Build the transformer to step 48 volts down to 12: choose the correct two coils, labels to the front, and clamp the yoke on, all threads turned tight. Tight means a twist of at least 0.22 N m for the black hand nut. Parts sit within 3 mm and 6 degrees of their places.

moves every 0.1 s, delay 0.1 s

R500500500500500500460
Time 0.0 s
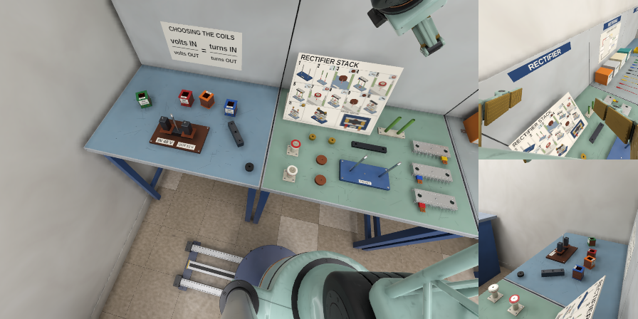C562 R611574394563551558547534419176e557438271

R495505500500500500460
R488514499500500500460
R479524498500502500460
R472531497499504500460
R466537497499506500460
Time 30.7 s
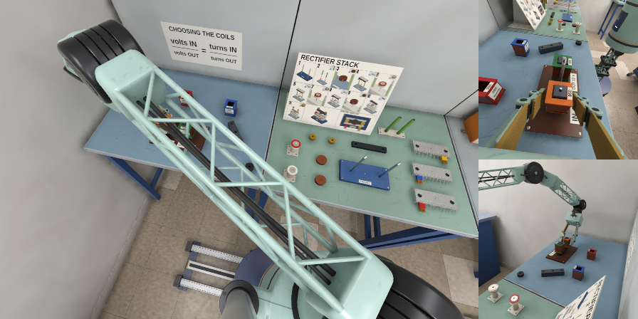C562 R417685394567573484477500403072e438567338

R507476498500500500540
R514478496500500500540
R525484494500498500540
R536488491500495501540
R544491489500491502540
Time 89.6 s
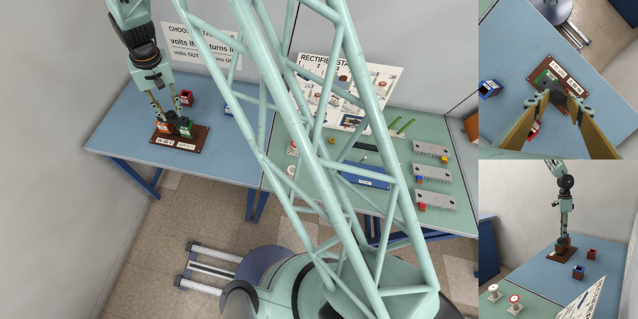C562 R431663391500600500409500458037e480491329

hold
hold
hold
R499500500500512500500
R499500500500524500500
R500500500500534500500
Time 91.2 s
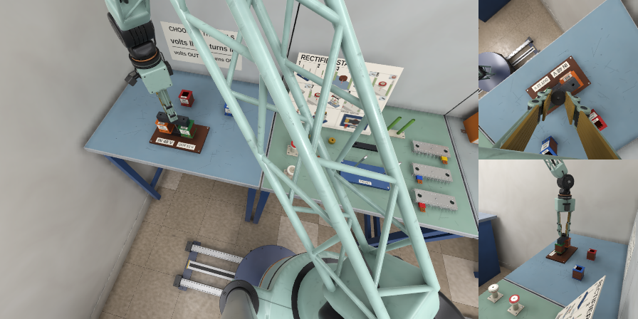C562 R431663391500600500454500589036e479491329

R501500500500528500500
R501500500500518500500
hold
R500500499500503500500
hold
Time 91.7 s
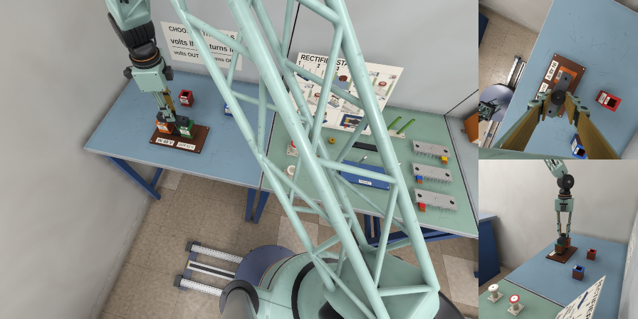C562 R431663391500600500493500600036e480491329

R500500500500501500515
hold
hold
hold
R500500500500501500540
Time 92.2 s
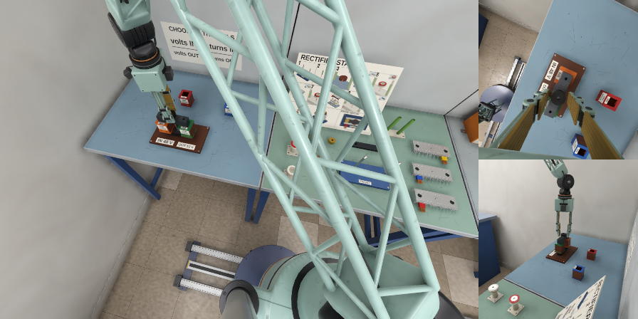C562 R431663391500600500494500600052e480491329

R500493499500500500540
R500483499500500500540
R502472498500500500540
R504465495500500500540
R507462491500500500540
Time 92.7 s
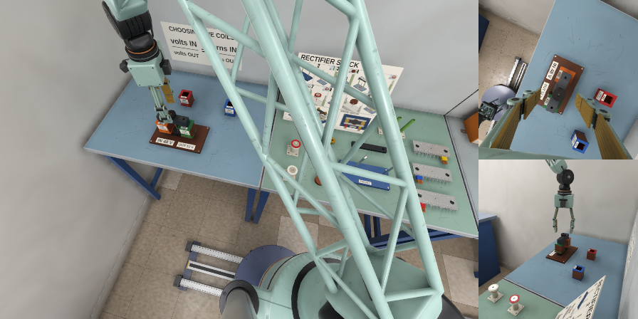C562 R431655390500600500494500600101e482487326

R510461486500500500540
R512466485499500500540
R512472485499500499540
R510480488
R507486490
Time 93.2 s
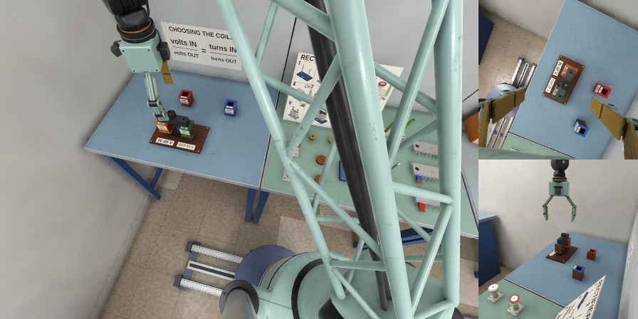C562 R437637383499600501494499600172e490473315

R504492495
R502497498
hold
hold
hold
